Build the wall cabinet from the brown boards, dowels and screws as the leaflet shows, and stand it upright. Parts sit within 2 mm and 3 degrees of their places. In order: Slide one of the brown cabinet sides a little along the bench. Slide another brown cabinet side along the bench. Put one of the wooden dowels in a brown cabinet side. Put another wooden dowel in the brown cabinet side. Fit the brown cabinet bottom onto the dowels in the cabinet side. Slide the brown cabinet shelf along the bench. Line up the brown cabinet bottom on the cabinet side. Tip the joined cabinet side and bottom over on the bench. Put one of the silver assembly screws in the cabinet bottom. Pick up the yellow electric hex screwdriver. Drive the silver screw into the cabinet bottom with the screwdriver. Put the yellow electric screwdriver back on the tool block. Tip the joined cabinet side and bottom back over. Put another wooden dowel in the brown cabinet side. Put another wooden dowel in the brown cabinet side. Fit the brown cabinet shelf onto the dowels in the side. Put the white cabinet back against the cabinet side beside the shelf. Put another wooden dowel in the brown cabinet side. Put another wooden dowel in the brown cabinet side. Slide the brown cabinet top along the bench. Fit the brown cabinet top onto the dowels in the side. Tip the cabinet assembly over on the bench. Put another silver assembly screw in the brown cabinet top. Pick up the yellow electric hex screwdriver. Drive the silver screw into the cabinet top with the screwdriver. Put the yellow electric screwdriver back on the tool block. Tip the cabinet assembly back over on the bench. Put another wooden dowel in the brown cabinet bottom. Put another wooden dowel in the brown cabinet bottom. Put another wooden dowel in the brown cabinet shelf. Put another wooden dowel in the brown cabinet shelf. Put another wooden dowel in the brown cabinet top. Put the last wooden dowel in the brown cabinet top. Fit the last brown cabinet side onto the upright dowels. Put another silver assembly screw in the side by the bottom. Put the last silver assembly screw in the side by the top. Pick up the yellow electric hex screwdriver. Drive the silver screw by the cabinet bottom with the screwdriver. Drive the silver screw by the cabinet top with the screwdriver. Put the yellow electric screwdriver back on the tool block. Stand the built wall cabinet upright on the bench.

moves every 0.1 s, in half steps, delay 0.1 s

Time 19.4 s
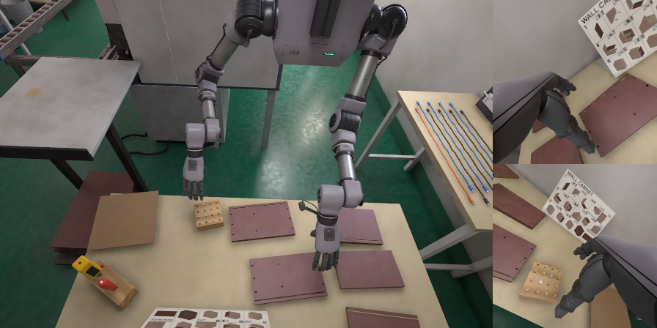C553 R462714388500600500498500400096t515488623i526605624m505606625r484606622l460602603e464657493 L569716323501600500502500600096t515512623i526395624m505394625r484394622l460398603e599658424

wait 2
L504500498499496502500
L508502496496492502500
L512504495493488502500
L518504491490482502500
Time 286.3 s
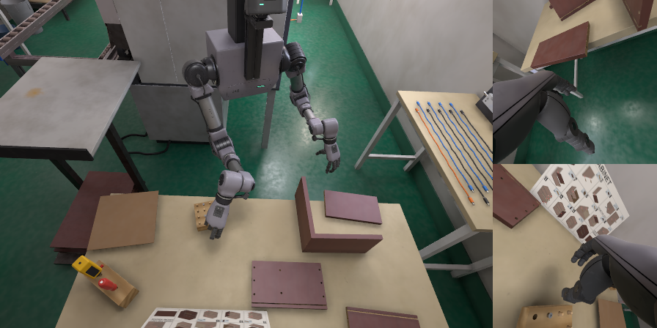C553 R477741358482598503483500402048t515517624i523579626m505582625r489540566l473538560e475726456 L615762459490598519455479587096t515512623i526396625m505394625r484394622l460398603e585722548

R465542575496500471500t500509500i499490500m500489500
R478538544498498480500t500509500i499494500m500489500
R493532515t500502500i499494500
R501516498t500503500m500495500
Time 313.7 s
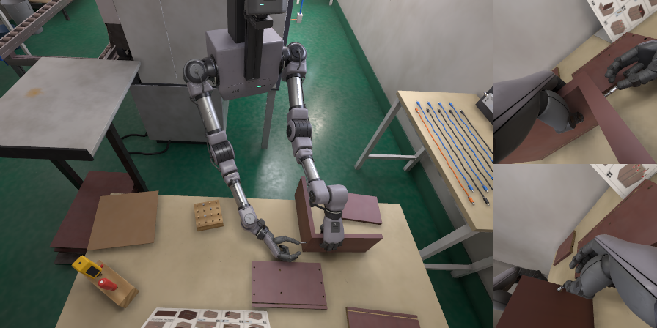C553 R561751337600500501501526403024t515527624i522567625m505566625r489540566l473538559e481708426 L587745342501600500501500600011t515467623i522441625m505441625r488440621l469439608e564688442

R480502499
R486502498
hold
hold
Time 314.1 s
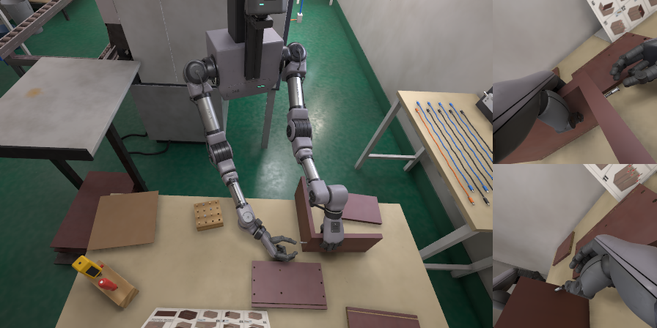C553 R558751337600500500500526403024t515527624i522567625m505566625r489540566l473538559e480710428 L587745342501600500501500600011t515467623i522441625m505440625r488440621l469439608e564688442

hold
R484498500
R469498500 Lt508458477i498524488m500514493r500505498
R462500502 Lt503484495i499509497m500505498r500502499
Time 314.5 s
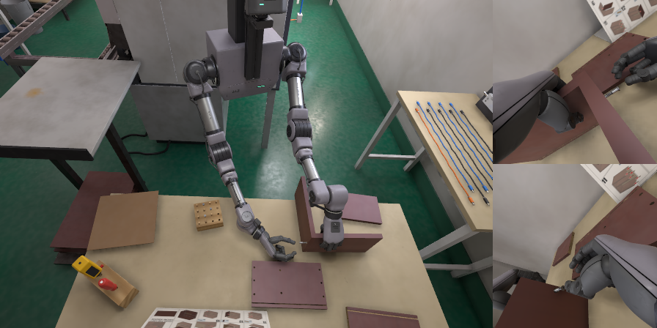C553 R555751337600500500500526403024t515527624i522567625m505566625r489540566l473538559e478712430 L587745342501600500501500600011t515467623i522441625m505440625r488440621l469439608e564688442

R466498500 Lt500501500i500499500m500499500r500499500
R479498500 Ll500499500
R492500501 Li500499500m500499500r500499500l500498500
Lt500500499r500499500
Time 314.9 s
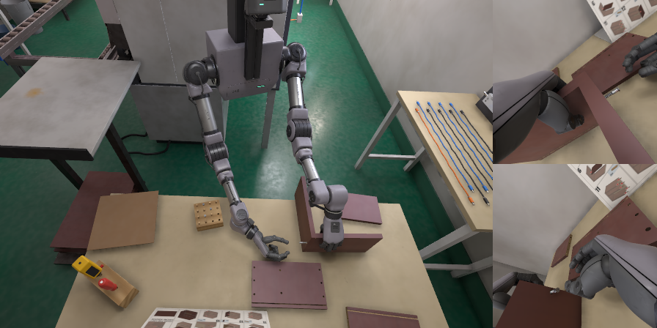C553 R550751338600500500500526403024t515527624i522567625m505566625r489540566l473538559e475715432 L587745342501600500501500600016t515470624i522439625m505439625r488439621l469438608e564687442

Lt500501500i500497500m500497500r500497500l499497500
Lt501506500i501493500m500493500r499494500l499493501
Lt501509500i501490500m500490500r499491500l498489501
Lt500508500i501492500m500492500r499492500l498490501
Ll499495500
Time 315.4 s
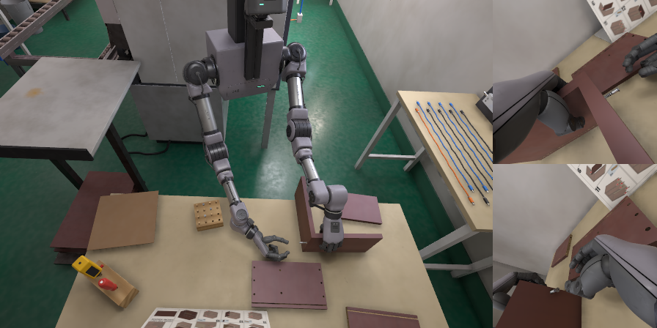C553 R550751337600500500500526403024t515527624i522567625m505566625r489540566l473538559e475715432 L587745342501600500501500600032t515477624i523430625m505430625r487431621l467429609e564688442

Lt500501501l500499500
Lr500499500l500501500
R496492492501504498500 L500490500
R490476481504510498500 L500470500
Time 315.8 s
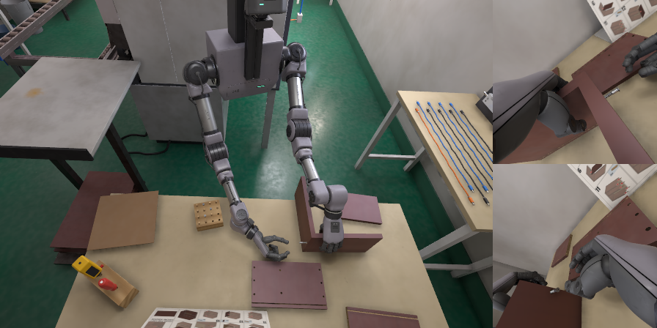C553 R550750337600499499499526403024t515527624i522567625m505566625r489540566l473538559e475715432 L587744342501600500501500600037t515479625i523428625m505428625r487427621l466426609e564688442

R485466474507514495500 L500450500
R483462470505516494500 L500434500
R487470476504512495500 L500428500
L500426500
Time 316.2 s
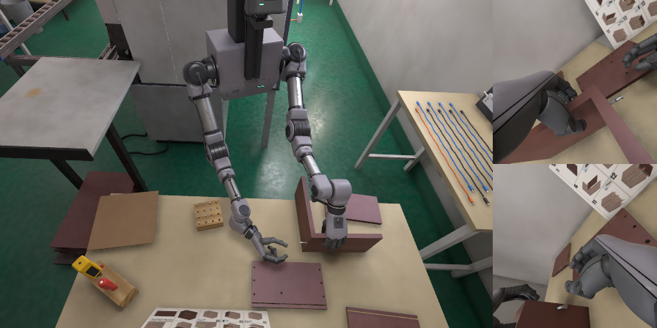C553 R546743331599497489491530405024t515527624i522567625m505566625r489540566l473538559e476716434 L587731342501600500501500600036t515479625i523428625m505428625r487427621l466427609e563688442

R500496497 L510434519500496500500
L523446553501490498500
L533470582503486500500
L537496596503482503500
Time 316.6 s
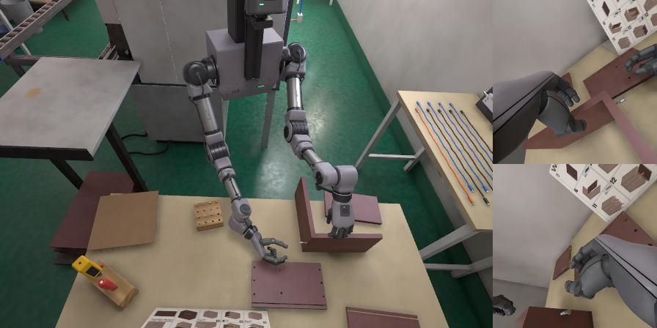C553 R546742330599496489491530405024t515527624i522567625m505566625r489540566l473538559e476716434 L591720352501600500495500600036t515479625i523428625m505427625r487427621l466427609e562695447

L539514600502480504500
L536522600503478505500
L533526601503478505500
L529524603500480506500
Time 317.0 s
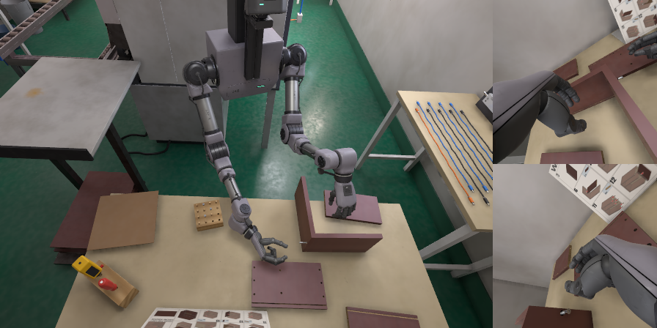C553 R546743330599496489491530405024t515527624i522567625m505566625r489540566l473538559e476716434 L598723373497600500479499598036t515479625i523428625m505427625r487427621l466427609e561709459

L528522604500482503500
L523518606500484503500
L522516605499486502500
L519516605500488500500
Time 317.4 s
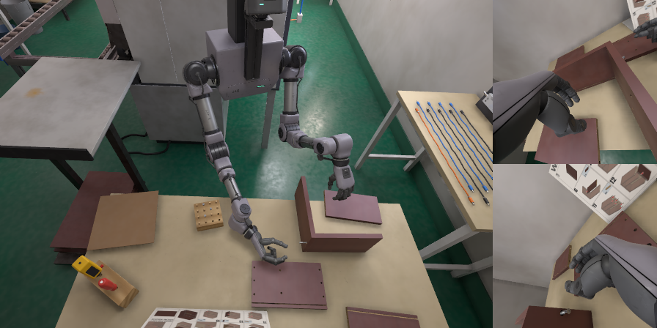C553 R546743330599496489491530405024t515527624i522567625m505566625r489540566l473538559e476716434 L603726395496600498467500595036t515479625i523428625m505427625r487427621l466427609e562721476

L518518606501492498500
L516518605503496497500
L513518594503500497500
L508516575503504497500
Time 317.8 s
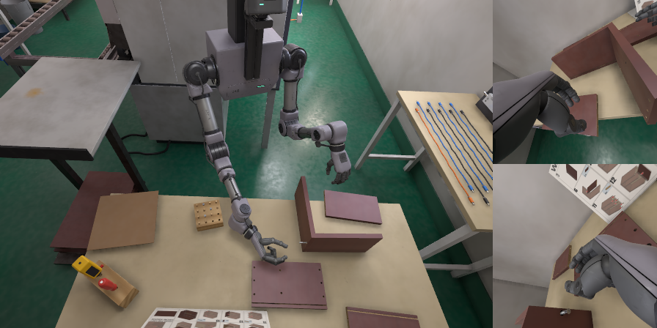C553 R546743331599496489491530405024t515527624i522567625m505566625r489540566l473538559e476716434 L607730417498600499464500593036t515479625i523428625m505427625r487427621l466427609e566729496

L505512546504504498500
L503506518
hold
hold
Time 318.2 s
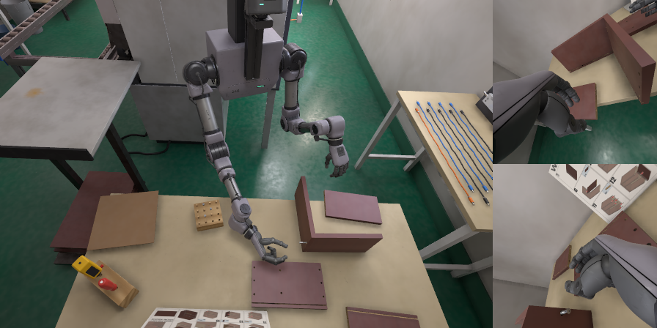C553 R546742330599496489491530405024t515527624i522567625m505566625r489540566l473538559e476716434 L608732423499600500466499594036t515479625i523428625m505427625r487427621l466427609e569730502

hold
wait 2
R502500501
hold
hold
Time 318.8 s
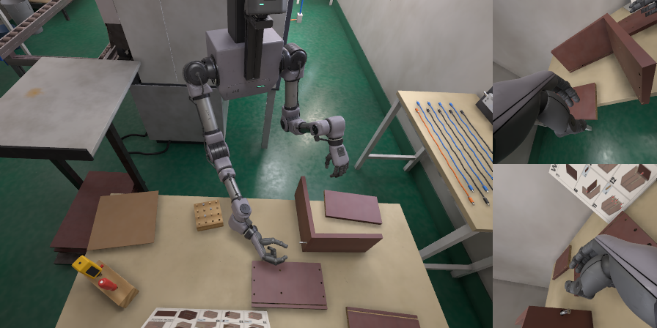C553 R546743331599496489491530405024t515527624i522567625m505566625r489540566l473538559e476716435 L608732423498600500465499594036t515479625i523428625m505427625r487427621l466427609e569730502

hold
B501500500
B509497497
B522492493
R499496492 B537486489
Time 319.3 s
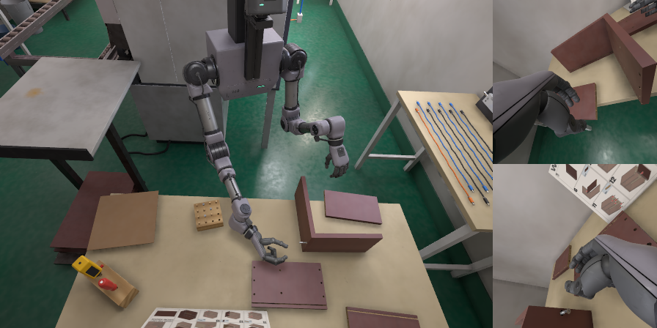C553 R546743329599496488490530405024t515527624i522567625m505566625r489540566l473538559e475716431 L607732421499600501466499594036t515479625i523428625m505427625r487427621l466427609e569730497

B547483486
L500498494 B551481485
B548482486
B539485489
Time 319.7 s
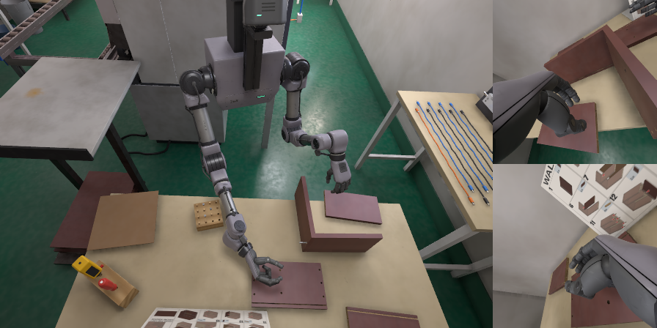C553 R538742305599496484486530406024t515527624i522567625m505566625r489540566l473538559e472716410 L603732394499600500470499595036t515479625i523428625m505427625r487427621l466427609e568730473

B525491492
B510496497
hold
hold
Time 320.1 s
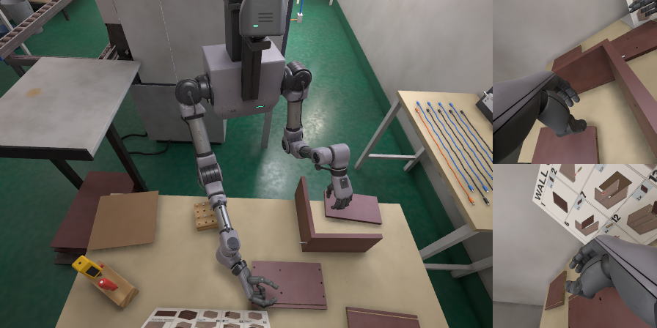C553 R534742294598496483485530406024t515527624i522567625m505566625r489540566l473538559e470716403 L601731382499600501472499596036t515479625i523428625m505427625r487427621l466427609e567730464

hold
hold
hold
hold
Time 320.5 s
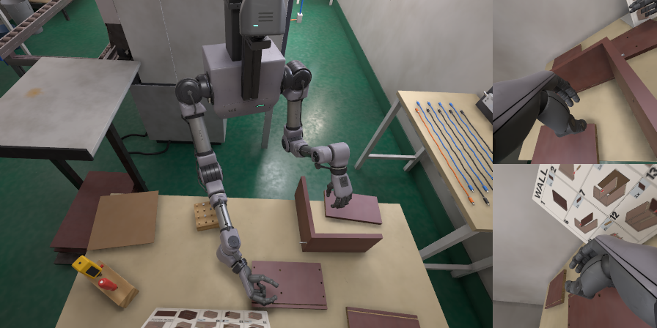C553 R534742295598496483484530406024t515527624i522567625m505566625r489540566l473538559e470716403 L601732383499600500472499596036t515479625i523428625m505427625r487427621l466427609e567730465

hold
hold
hold
Rt500495501i501507502m500503501r500500502
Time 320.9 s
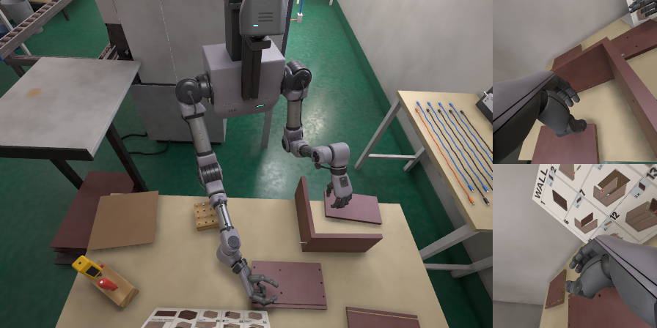C553 R534743295598496483484530406024t515527624i522567625m505566625r489540566l473538559e470716403 L601732383499600501472499596036t515479625i523428625m505427625r487427621l466427609e567730465

Rt500483502i502520502m500514502r500498515l501498507
Rt500470501i503531500m500528502r500511540l500502529
Rt500468498i503529498m500529501r497550552l495528547
Rt500478496i502518497m500525498r495565537l488560536
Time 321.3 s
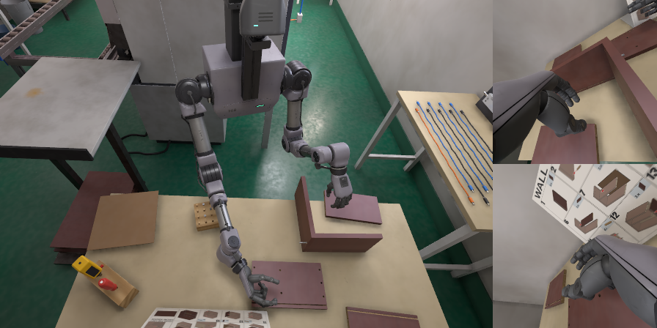C553 R534743295598496483484530406072t515503627i525593627m505587628r489543598l474536581e470716403 L601732383499600501472499596036t515479625i523428625m505427625r487427621l466427609e567730465

Rr496544514l488560511
Ri500502499r498520499
Rr499509498
Rl499505497
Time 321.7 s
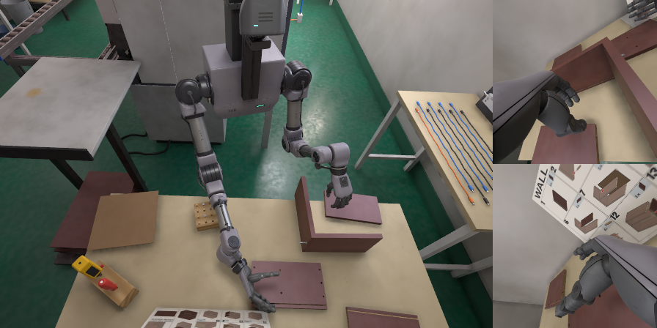C553 R534743295598496483484530406096t515488623i526603625m505606626r484601623l461598605e470716403 L601732383499600501472499596036t515479625i523428625m505427625r487427621l466427609e567730465

hold
hold
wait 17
R475486502502500507500t500507502i500501500m500498500r500498500l501497502
R446472505504502514500t500511502i500497500m500495500r500495500l501494503
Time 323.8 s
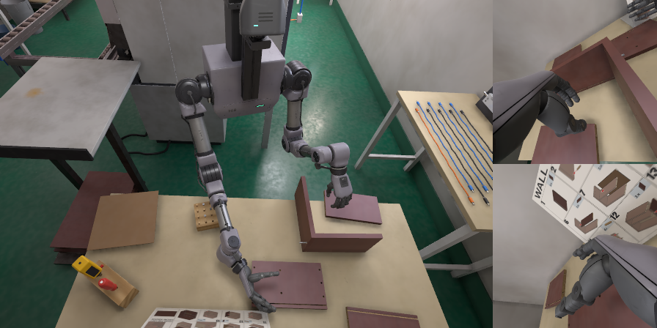C553 R534742295598497483484530406096t515488623i525601626m505606626r484606622l461599605e470717405 L601732383499600501472499596036t515479625i523428625m505427625r487427621l466427609e567730465

R424462507506502521500t500513501i499494500m500492500r501492500l502492503
R415454507506502524500t500512500i499491500m500490500r501491500l502491503
R408448507505502525500t500510500i499491500m500489500r501490500l502492502
R408448507505502525500t500504500i499491500m500489500r501490500
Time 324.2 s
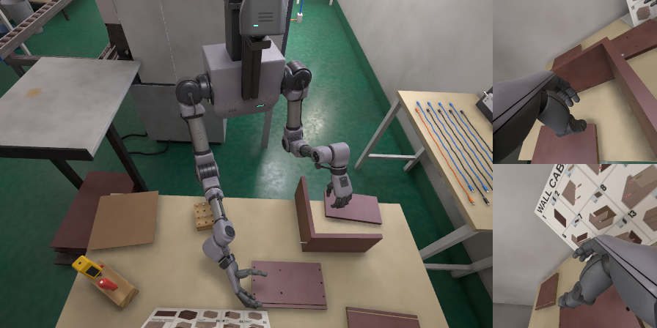C553 R517734297597513481478531408075t515504625i525593626m505596625r485596622l463588609e463722411 L601732383498600501472499596036t515479625i523428625m505427625r487427621l466427609e568730465

R405448507507502526500t500502500i500497500m500495500r500494500l500498500
R408450507507500526500t500507500i500502500m500501500r500496500l500502500
R407450505507500526500t500501500i500501500m500499500r500499500l500499500
R408450507507500526500t500501500i500498500m500495500r500497500l500499500
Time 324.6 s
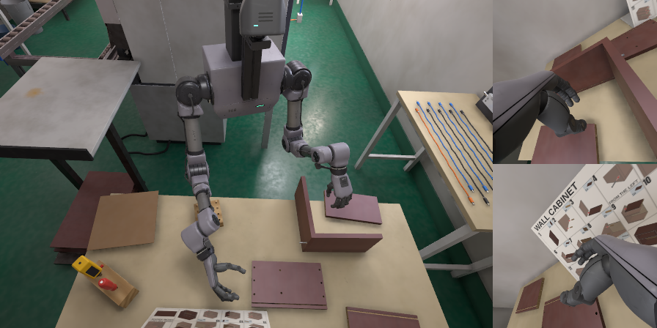C553 R497724299593533481471531410064t515510625i524589626m505590626r486588622l464587609e450722410 L601732383498600501472499596036t515479625i523428625m505427625r487427621l466427609e568730465

R408450507507500526500i500498500m500495500r500497500
R407452508507502526500i500498500
R405456507507502526500
R405462507507500526500i500498500
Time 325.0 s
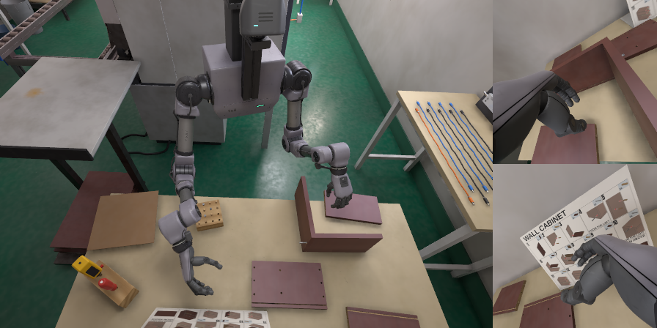C553 R477714300584551482463529412061t515509625i524587626m505585626r486585622l464585609e434718406 L601732383498600500472499596036t515479625i523428625m505427625r487427621l466427609e568730465

R404466506508500528500
R403468507507502529500t500504500i500501500m500498500
R404474506505502528500t501500500m500499500
R403478507508502528500t500499500i500503500
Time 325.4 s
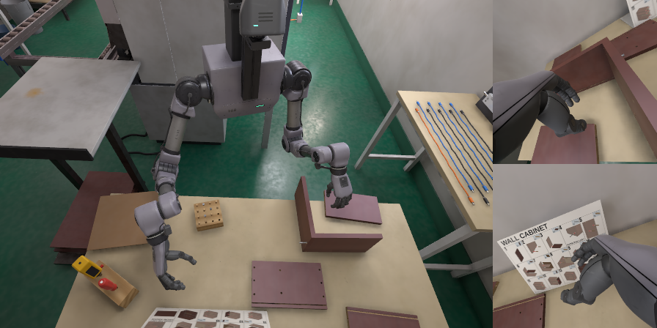C553 R455708302571568484456525414059t515511625i524586626m505584626r486585622l464585609e417710403 L601732383498600500472499596036t515479625i523428625m505427625r487427621l466427609e568730465

R401482509508502528500i500498500m500501500
R400484507507502529500
R400490507507502529500
R403494507508502528500
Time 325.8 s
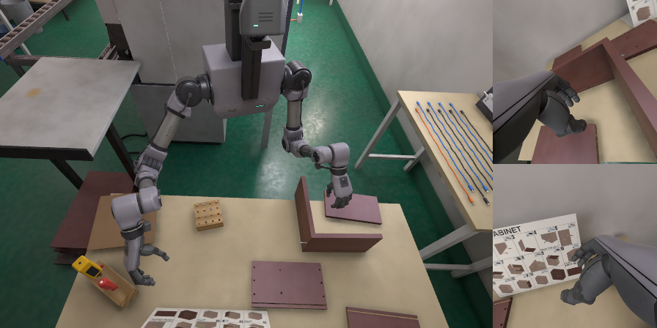C553 R433705304555582487450520416060t515510625i524585626m505584626r486585622l464585609e404700403 L601732383498600500472499596036t515479625i523428625m505427625r487427621l466427609e568730465

R403500507510502529500
R403502507507502529500
R400504507507502529500
R400506507507502529500
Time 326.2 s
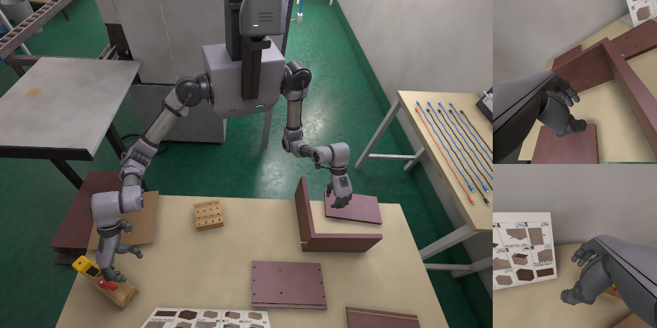C553 R411705306537593491445514417060t515509625i524585626m505584626r486585622l464585609e395693405 L601732383498600500472499596036t515479625i523428625m505427625r487427621l466427609e568730465

R400506507508502530500
R403508507508502530500
R403508507507502529500
R405508507505504528500
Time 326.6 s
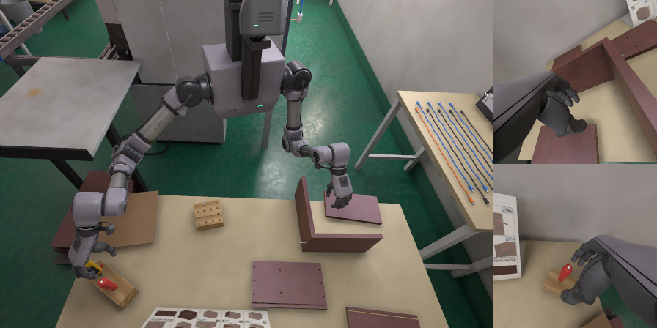C553 R389707308516599497442507419060t515509625i524585626m505584626r486585622l464585609e390688406 L601732383498600500472499596036t515479625i523428625m505427625r487427621l466427609e568730465

R418506507505502525500
R439504504505502519500
R467502501
hold
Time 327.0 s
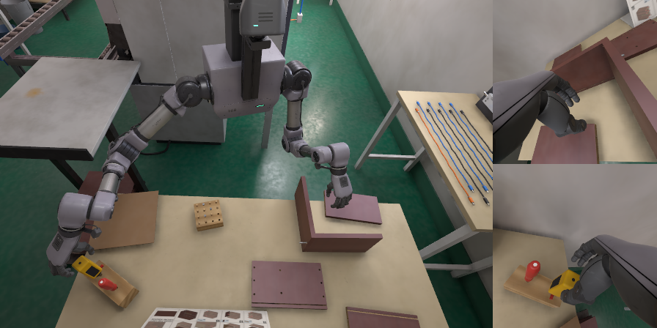C553 R373708309500600501440501420060t515509625i524585626m505584626r486585622l464585609e388686407 L601732383498600501472499596036t515479625i523428625m505427625r487427621l466427609e568730465

hold
hold
R500514500500496503500
R498528499502492504500t500501500i500501500m500498500r500498500l500498500
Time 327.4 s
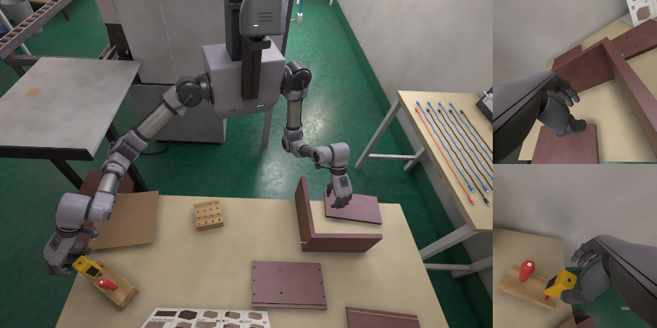C553 R372709309499600501441500419060t515509625i524585626m505584626r486585622l464585609e388687407 L601732383499600501472499596036t515479625i523428625m505427625r487427621l466427609e567730465

R497540500503490503500t500504500i500498500m500495500r500495500l501495500
R496546499503492503500
R496552499t500504500
R500554500i500497500
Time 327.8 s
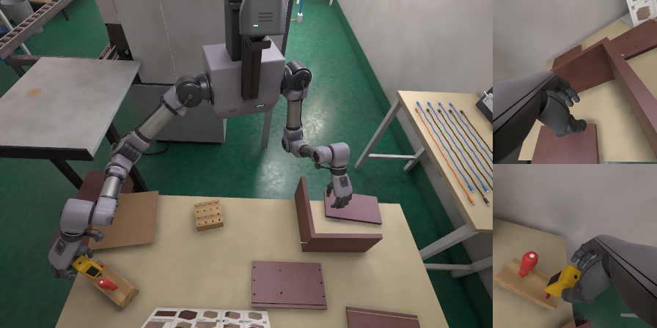C553 R371718309497600503445501416053t515513625i524583626m505580626r486580622l465580609e390690409 L601732383499600501472499596036t515479625i523428625m505427625r487427621l466427609e567730465

R499554502
R499550502t500500499i500501500
R499544502t500500499i500498500
R499532502t500499500i500498499
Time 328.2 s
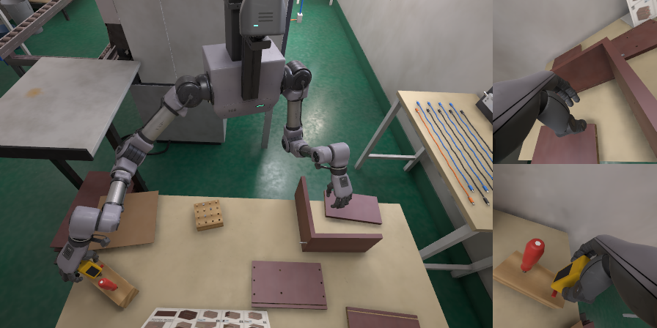C553 R371729310497600503445501416051t515514624i524582626m505580626r486580622l465580609e392695410 L601732383499600501472499596036t515479625i523428625m505427625r487427621l466427609e567730465

R500518500t500500501
hold
hold
R500498500500498500500t500502500i500499501m500498500r500498500l500499500
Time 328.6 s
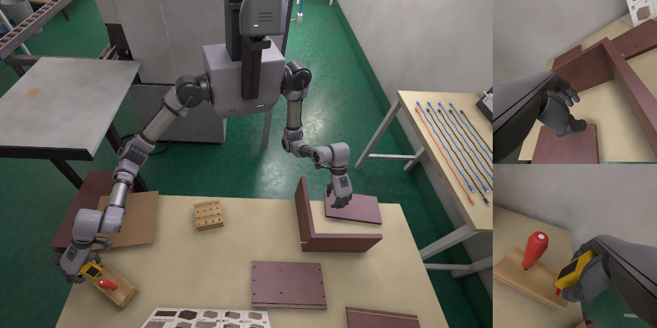C553 R371731310497600503445501416050t515514625i523579625m505580626r486580622l465580609e393696410 L601732383499600501472499596036t515479625i523428625m505427625r487427621l466427609e567730465

Rt500505500i500495501m500495500r500495500l501495500
Ri500495500m500495500r500495500
Rt500505500i499494500m500494500r500495500l501495500
Rt500505500i499493500m500494500r500495500l501495500
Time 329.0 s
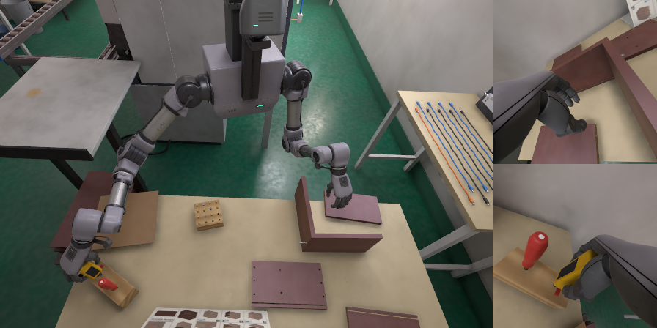C553 R371731310497600503446501416041t515518625i523574626m505574626r487574622l466575609e393696410 L601732383499600501472499596036t515479625i523428625m505427625r487427621l466427609e567730465

Rt500500499m500499500r500494500
Rt501512497i500494498m500497498r501494500l501494500
Rt503537488i499483495m500491497
Rt507555473i498472489m500485494
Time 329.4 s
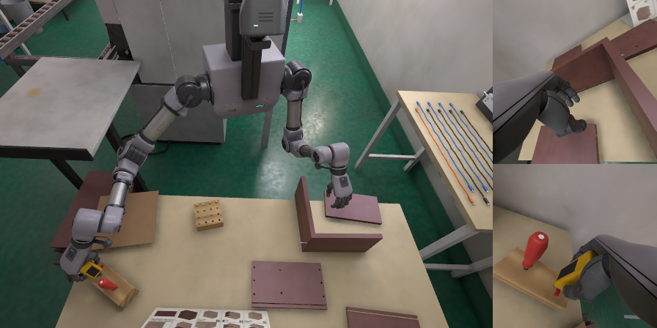C553 R371731310497600503446501416037t515520624i523572625m505573625r487569622l467568609e393696410 L601732383499600501472499596036t515479625i523428625m505427625r487427621l466427609e567730465

R498500499t508557468i497468487m500482494r501490497
Rt509557467i497466486m500480493r501489496l500499500
Rl500498500
R500500500
hold
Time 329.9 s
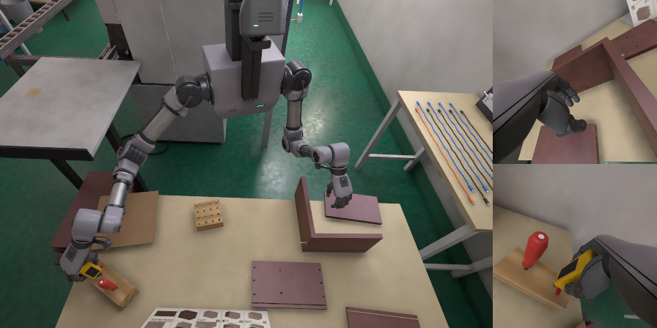C553 R371731310497600503446501416035t514522624i523572625m505573625r487569622l468566609e393696410 L601732383499600501472499596036t515479625i523428625m505427625r487427621l466427609e567730465

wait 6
R498500499
hold
hold
R498492499 L513498506506500500500
R498486499 L527494512511502499500
R500476500 L522494508508502499500
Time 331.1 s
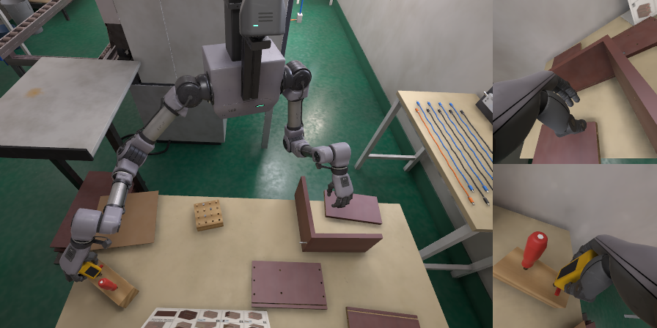C553 R371731310498600503446501416035t514522624i523572625m505573625r487569622l468566609e392695410 L604731385499600505472495596036t515479625i523428625m505427625r487427621l466427609e572729465

R498468499
R496462499
R498454499
R500444497
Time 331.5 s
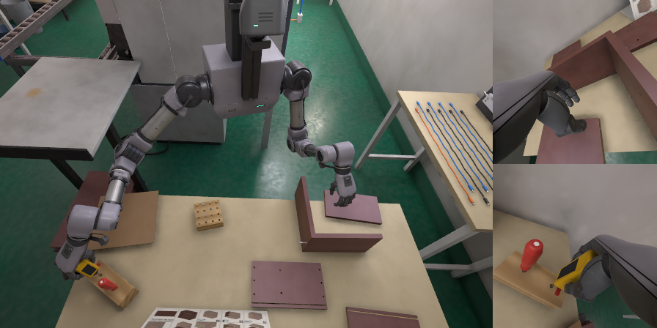C553 R371723310497600503446501416035t514522624i523572625m505573625r487569622l468566609e390692410 L605731385499600506472494596036t515479625i523428625m505427625r487427621l466427609e574729465

R498442499
R498442499t511556467
R500444500
R500452500
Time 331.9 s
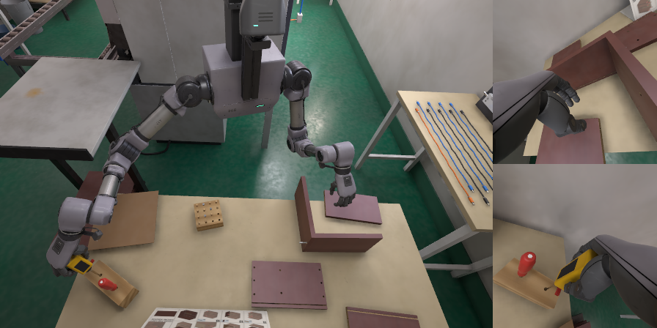C553 R371711310497600503446501416035t516522624i523572625m505572625r487567621l468566609e388687408 L605731385499600506472494596036t515479625i523428625m505427625r487427621l466427609e574729465

R500464500
R498480499
hold
R500498500
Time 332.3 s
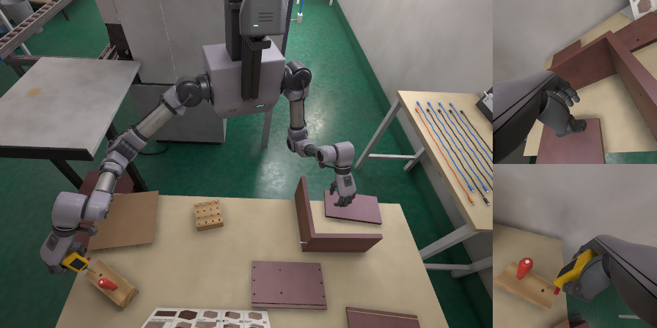C553 R371706310497600503446501416035t517522624i523572625m505572625r487567621l468566609e387685407 L605731385499600506472494596036t515479625i523428625m505427625r487427621l466427609e574729465

hold
hold
Rt506556467i497465486r500493498
L498500499
hold
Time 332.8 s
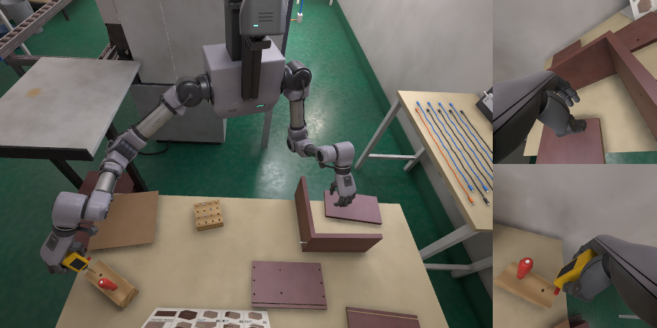C553 R371706310497600503446501416035t517522624i523572626m505572625r487567621l468566609e387685407 L605731385499600506472494596036t515479625i523428625m505427625r487427621l466427609e574729465

hold
hold
B497497503
B490487511
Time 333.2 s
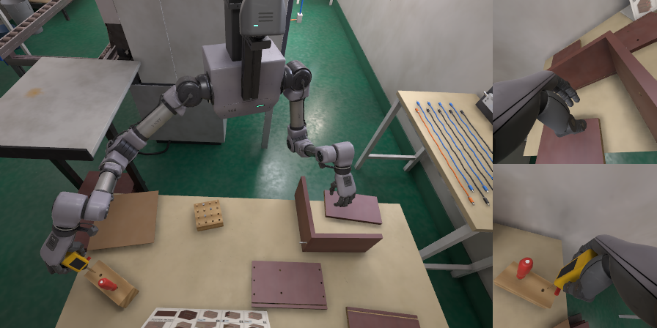C553 R371706309497600503446501416035t516522624i523572626m505572625r487567621l468566609e387685407 L605731385499600506472494596036t515479625i523428625m505427625r487427621l466427609e573729465

L497502500 B482473522
B475462530
B472457533
B473461531
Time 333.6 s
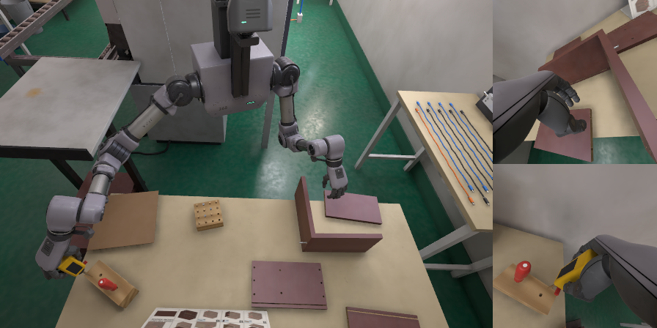C553 R368706305497600503453501412035t516522624i523572626m505572625r487567621l468566609e376685403 L595731399498600506465494593036t515479625i523428625m505427625r487427621l466427609e558729475

B480471524
L504498498 B489485513
hold
hold
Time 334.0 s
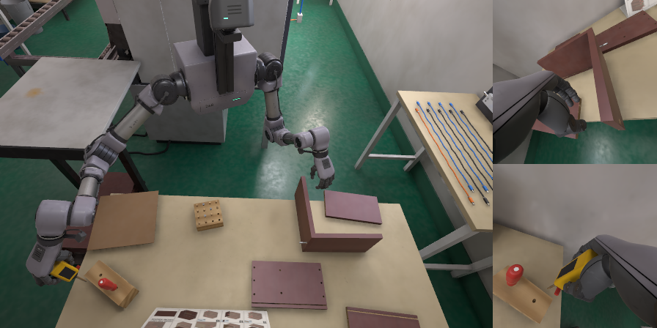C553 R366706302497600502457501410035t516522624i523572626m505572625r487567622l468566609e370685401 L588731406498600506460494592036t515479625i523428625m505427625r487427621l466427609e548729481

hold
hold
hold
hold
